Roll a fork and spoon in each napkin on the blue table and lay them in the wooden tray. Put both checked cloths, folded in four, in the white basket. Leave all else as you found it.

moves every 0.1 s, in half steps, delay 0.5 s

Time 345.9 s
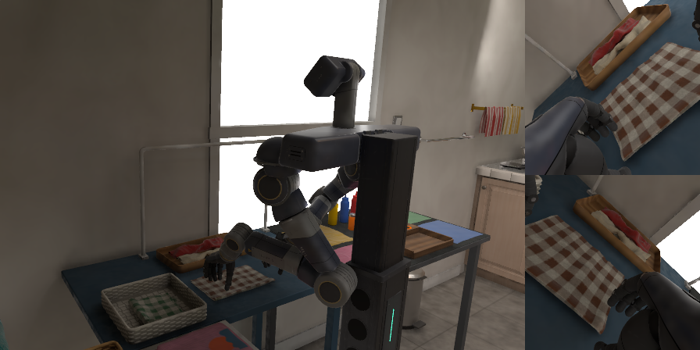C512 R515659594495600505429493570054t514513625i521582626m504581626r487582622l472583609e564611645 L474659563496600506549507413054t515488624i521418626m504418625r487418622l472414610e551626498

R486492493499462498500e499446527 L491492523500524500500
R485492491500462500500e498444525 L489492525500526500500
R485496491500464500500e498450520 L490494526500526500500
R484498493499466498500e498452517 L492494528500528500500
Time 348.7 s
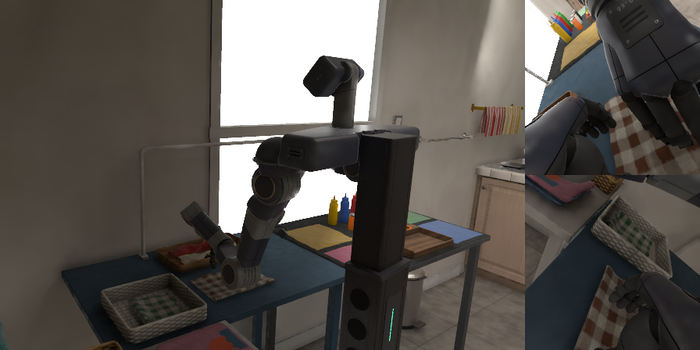C512 R490665585499600499418498443062t514508624i521586625m504585625r487586622l472588609e542562651 L470663606501600501426501433062t515492624i521415625m504415625r487414622l472412609e489634531

R499504498
hold
hold
hold
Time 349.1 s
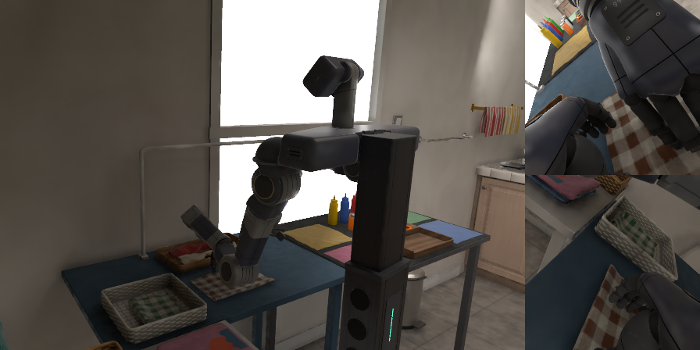C512 R489668585498600499419498441062t514508624i521586625m504585625r487586622l472588609e541564650 L471667608501600501422501438062t515492624i521415625m504415625r487414622l472412609e488634532

hold
hold
R503498500
hold
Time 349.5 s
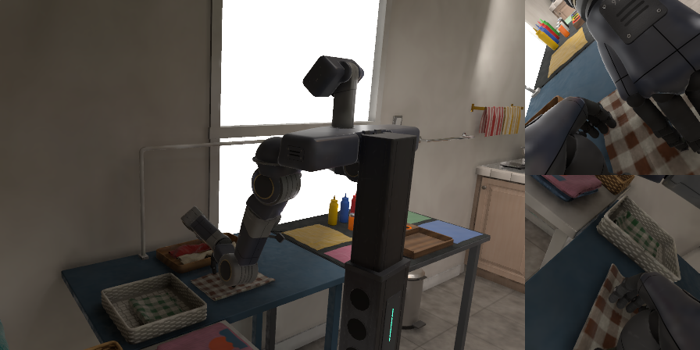C512 R489669585498600499420498440062t514508624i521586625m504585625r487586622l472588609e540564650 L471669609501600501420501440062t515492624i521415625m504415625r487414622l472412609e488634533

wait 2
R499508498 L503508500
R499516498 L504516499
R502518499 L504518499
R502516499 L502516499
R502512499 L502512499
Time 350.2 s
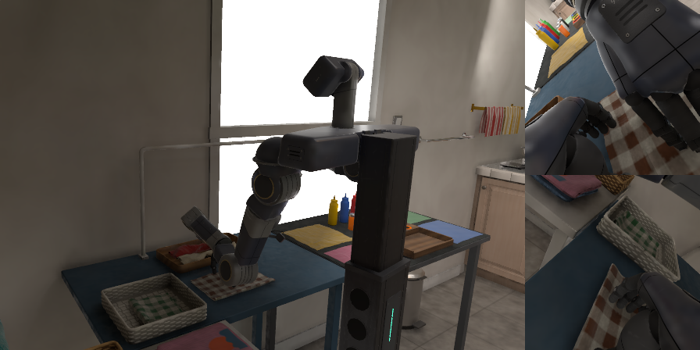C512 R489669585498600499420498440062t514508624i521586625m504585625r487586622l472588609e540564650 L471669609501600501420501440062t515492624i521415625m504415625r487414622l472412609e488634533

R503508497 L502508499
R502506499 L502506499
Rt501501500r500497500l500496500 Lt500498500r500503500l501503500
R503506500t501507500i500497500m500498500r500494500l500494500 Li500501500m500501500r500501500l500500499
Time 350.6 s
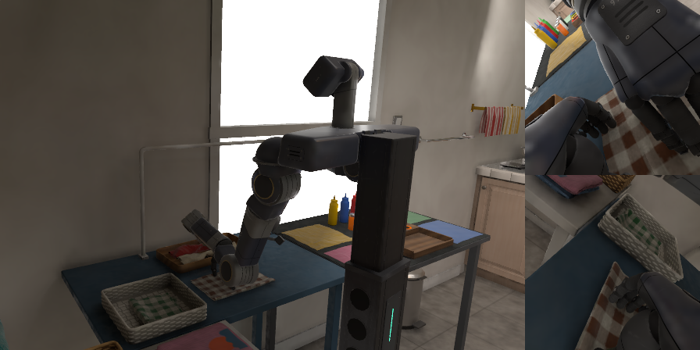C512 R489671585499600499420498440062t514508624i521586625m504585625r487586622l472588609e540567650 L471671609501600501420501440062t515492624i521415625m504415625r487414622l472412609e488634533

Rt502513500i500494500m500497500 L499508498502500499500t500496500i500503500m500503500r500502500l500502500
R501506502498500501500t502516499i500492500m500496499r500496500l500497500 Lt500493500m500502500r500504500l500504500
Rt502516499i500493500m500495500r500497500l500498500 L500508497500500497500t500487500i500505500m500503500r500505500
Rt502514498i500493499m500494499r500495500l500496500 Lt501482499i500507500m500504500l500505500
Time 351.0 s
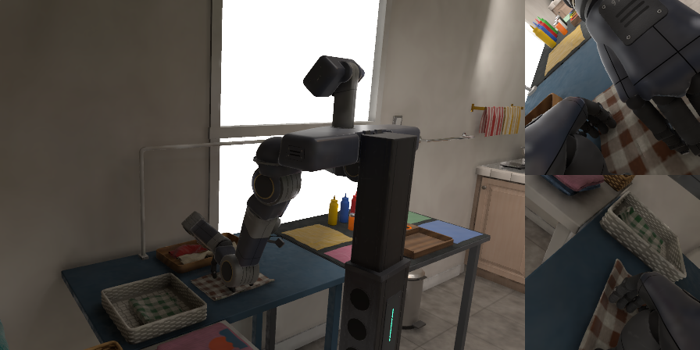C512 R489673585498600499420498440063t514508624i521586625m504585625r487586622l472588609e540569650 L471673609501600501420501440062t515492624i521415625m504415625r487414622l472412609e489634533

R503506500t501510499i500494499m500494500r500494500l500494500 Lt501483499i500507500r500503500
R503506500498500504500t501505500m500495500r500493500l500493500 Lt501485498i500507499m500505499r500504500l500504500
Rt500501500i500498500 L503510497502500496500t501488498i500507499m500506499r500506500l500505500
Rt500498501i500500501r500499500l500499500 Lt500494500r500506500l500506500
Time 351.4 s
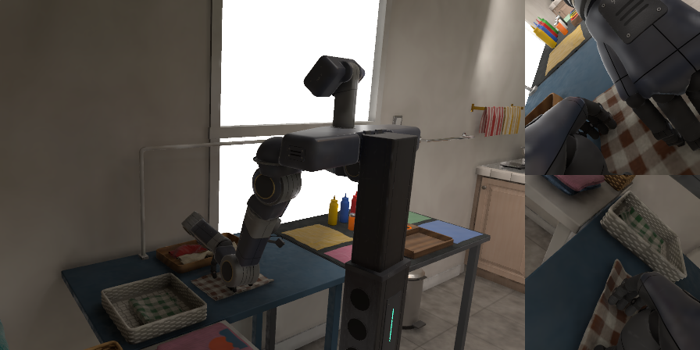C512 R489673585498600499420498440050t514516624i521579625m504582625r487580622l472582609e540569650 L471673609501600502420501440059t515491624i521417625m504417625r487418622l472416609e488634533

R502508499498500501500t500495501i500501500m500501500r500502500l500502500 Lt500499501i500502500r500505500
Rt500493501i500502500r500504500l500504500 Lt500503501m500501500r500502500l500501500
R501508502498500501500t500495501i500501500m500499500r500502500l500502500 L500508497500500497500t500507502i500498501m500501501r500499500l500499500
R503508503t501495502i500500501 Lt500509502r500497500l500498500
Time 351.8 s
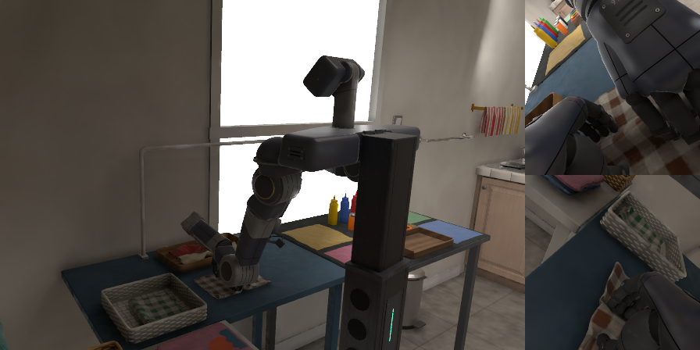C512 R489673585498600499420497440035t515525623i521574625m504576625r487574622l472576609e541570650 L471673609501600501420502440039t515477623i521424625m504421625r487422622l472420609e488634533

R504508505498500501500t501500501i500499500m500500501r500495500l500496500 L500508497502500499500t500507502i500500501m500502501r500499500l500499500
R504508502t501506500i500496500m500499500l500495500 Lt500502501i500502500m500500501r500504500l500505500
Rt501511498i500492499m500496500r500495500l500495500 L499508496500500497500t500496500i500505499m500501500r500506500
R503508500498500501500t501511498m500496499 Lt500491498i500508498m500503499l500505500
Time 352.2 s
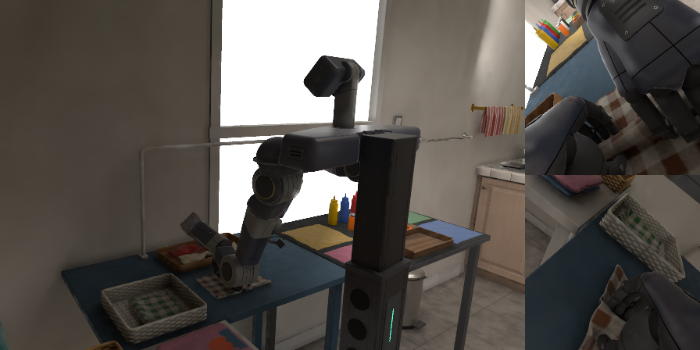C512 R489673585497600498420496440037t514523623i521575625m504575625r487575622l472577609e542571651 L471673609502600502420503440029t515471622i521428625m504426624r487428622l472426609e488634533

Rt501510498i500494499m500496499r500497500l500497500 Lt501491498r500503500
R500506500500500503500t501507499i500495499m500496499r500496500l500496500 Lt501492498i500505499m500503499l500502500
R503504500500500503500i500495499 L503506497502500499500i500503500m500503500r500502500l500502500
R503504500498500501500m500497500r500497500l501497500 Lt500497500
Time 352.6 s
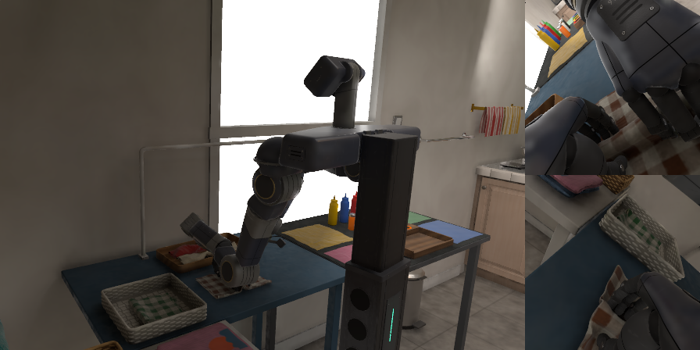C512 R489673585496600497420496440034t515525623i521574625m504574625r487572622l472574609e543571651 L471673609503600503420504440030t516472623i521428626m504427625r487427622l472425609e489634532

Rt500503499i500496499m500498500r500497500l501497500 Li500503500r500502500l500502500
R502504499m500498500 L499506496500500497500t500497500m500502500r500502500l500502500
R503504500498500501500t500503500i500497500r500498500l500498500 Li500503500m500503500r500503500l500503500
Rm500498500 Lt500497500
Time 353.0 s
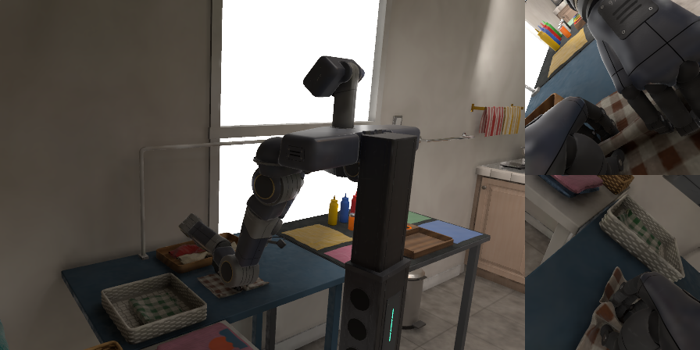C512 R489674585495600497420494440015t516537621i521566624m504568624r487567622l472569609e545573652 L471674609504600503420505440015t516463621i521436624m504430624r487433622l472431609e489634532

Ri500497500r500499500l500499500 Lt500499500r500502500l500502500
R502504499t500500501i500498500r500498500l500498500 Lt500501501r500502500l500502500
Rt500497501i500499500m500499501l500497500 Lt499504501i500500501r500502500l500502500
R502504499t500498501r500498500
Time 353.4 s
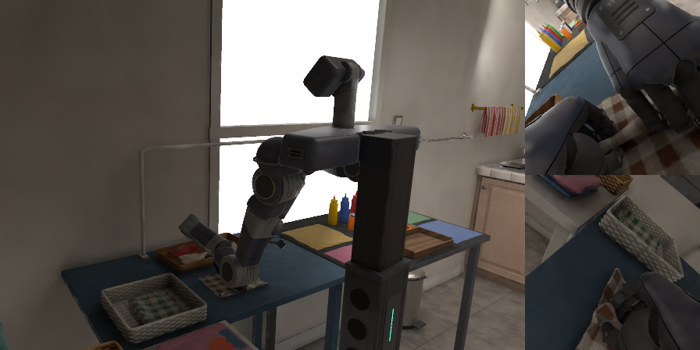C512 R489674585495600496420493440009t516540621i521563624m504566624r487564622l473566609e546574653 L471674609506600505420507440010t516460621i521438624m504432624r487435622l472433609e489634532

Rt501504499i500496499m500498500r500498500 Lt500498500i500503499m500503500l500501500
Rt501509497i500493498m500496499l500499500 L499504496t501492498i500506498m500504500r500501500
R503502500 Lt501491498l500501500
Rt501508497r500499500l500499500 Lt501492497i500506498m500503499r500502500
Ri500494499m500498500r500498500l500499500 Lt500493497m500503499l500502500
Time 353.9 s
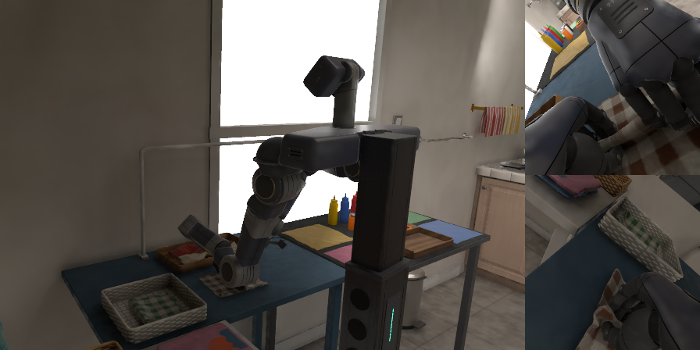C512 R489674585494600495420493440007t516540621i521562624m504564624r487561622l472563609e546574653 L471673609506600505420507440008t516460621i521439625m504434624r488438622l472436609e488634532

Rl500499500 Li499507498m500504499r500502500
R502500499l500499500 L500502497
Rt501508497i499493498m500497499r500499500l500498500
Rt501509497 Li500507498l500501500
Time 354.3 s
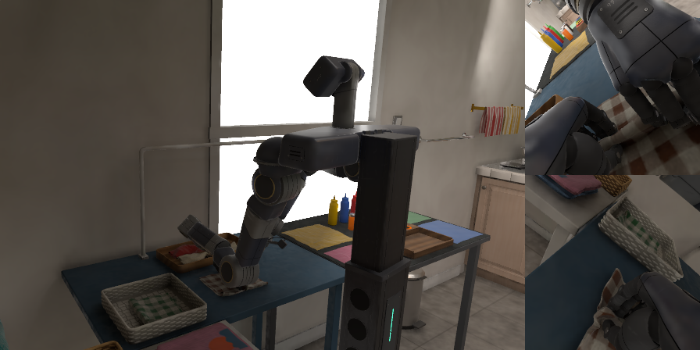C512 R489674585494600495420493440002t516543621i521560624m504561624r487559622l472561609e546574653 L471673608506600505420507440003t516456621i521440624m504437624r488440622l472438609e488634532

Rr500499500 Lt501493497
Ri500493498
Rm500497500r500499500
Rl500499500
Rt501509496r500499500
R502498499i500492498m500496499r500498500 L500498497
R502494499t501510496 L500496497
R502490499 L499490498
R502484499t501511496i499492497l500499500 L500484500r500501500
R502480499 L500478500500500503500
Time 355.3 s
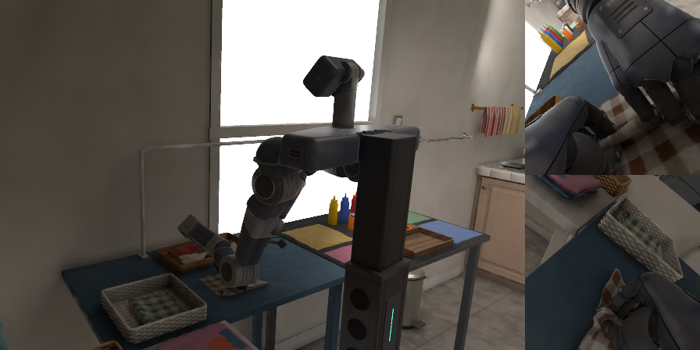C512 R489674585494600495420493440001t516543622i521559625m504560625r487557622l472558609e546574653 L471673608506600504420507440002t516456621i521441624m504438624r488442622l472440609e488634532

R503476497i499491497r500499499 L502476499t501492498
R502474496500500503500m501497499 L502474499
R500472497t501511496 L500472500t501492497i500507498
R502470499r500499500l500499500 L500468500498500501500t501492497i500508498m500503500r500501500l500501500
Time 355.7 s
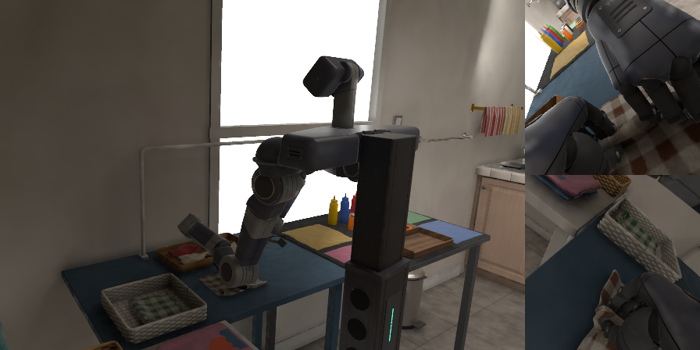C512 R489672585494600496420493440001t516543622i521559625m504558625r487556622l472558609e546573653 L471672608506600504420507440001t516456621i521441624m504439624r488442622l472440609e488634532

R500468497 L502468499
R500466497498500501500t501512496m500496499 L502466499i499509497
R500466497 L500466497t500491496m500503499r500501500l500502500
R500466497498500501500m500496498r500499500 L500466497i499509497
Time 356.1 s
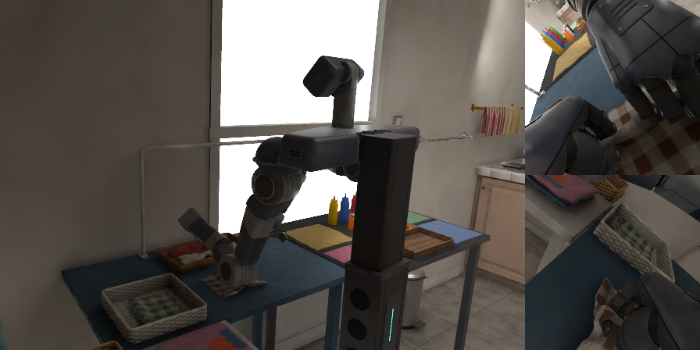C512 R489666585493600495420492440001t516543622i521559625m504558625r487555621l472557609e546568654 L470666608504600504420506440001t516455621i521440625m504439624r488442622l472440609e487634533

R499466496498500501500t501512495i500489496m500495498r500498500l500499500 L499466498498500501500
R499466496497500503500 L499466498
R499468496 L500466497
R499470496498500501500 L499468496
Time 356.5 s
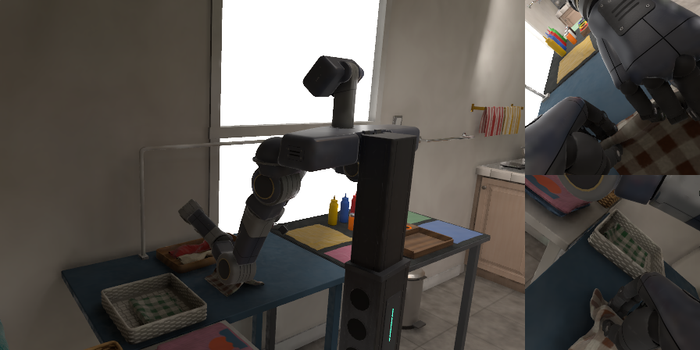C512 R489660585493600495420491440000t516543622i521559625m504558625r487555622l472556609e546563654 L470660608504600503420505440001t516456622i521441625m504440625r488443622l472441609e486633534

R499470496500500503500 L497470497t501490496
R499474496500500503500 L497474497
R499476496498500501500 L499476498498500501500
R499480496498500501500 L500480497m500503499
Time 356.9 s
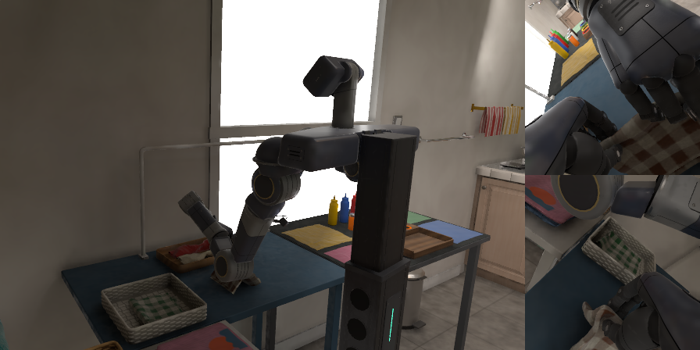C512 R488652585491599493420489441000t516543623i521559625m504558625r487554622l472555609e547556654 L470653608503600502420504440001t516456621i521441625m504440624r488444622l472443609e484632536

R500484497498500501500 L500482497
R500488497 L499486498
R500490497 L499490498
Lr500501500
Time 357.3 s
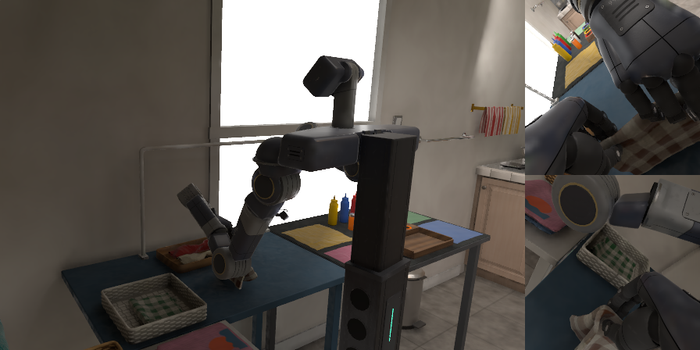C512 R488646584490599493421488441000t516543622i521559625m504558625r487554622l472555609e548551654 L469646607503600502420504440001t516456622i521441625m504440624r488444622l472443609e483630537

L502498499
hold
hold
hold
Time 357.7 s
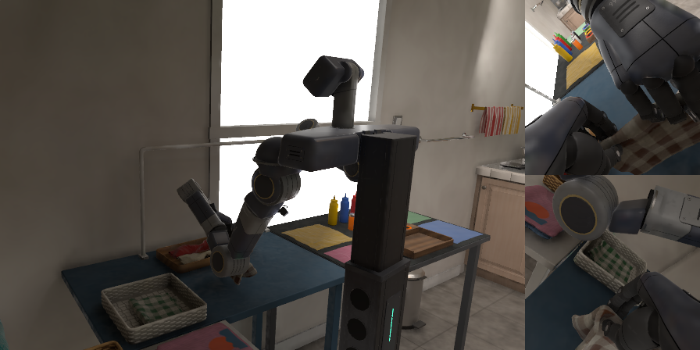C512 R487643584489599492421487441000t516543622i521559625m504558625r487554622l472555609e548547653 L469643607503600502420503440000t516456622i521441625m504440624r488444622l472443609e481629538

hold
hold
hold
R501500494 L499500496
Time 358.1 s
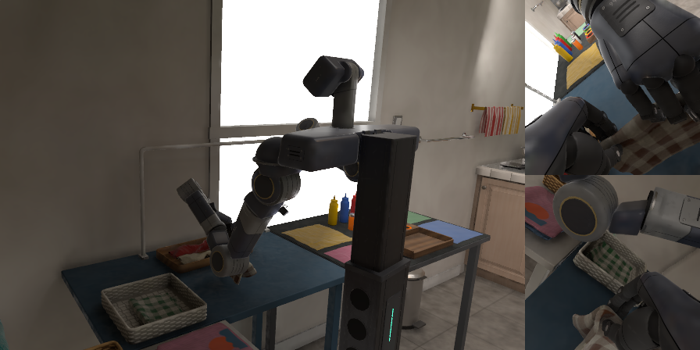C512 R487643584489599492421487441000t516543622i521559625m504558625r487554622l472555609e548547653 L469643607503600502420503440000t516456622i521441625m504440624r488445622l472443609e481629538

R498500491e493502495 L496502493
R495502488e489504493 L495502488
R494502487e486504493 L494502487
R493504485e484506493 L492502484
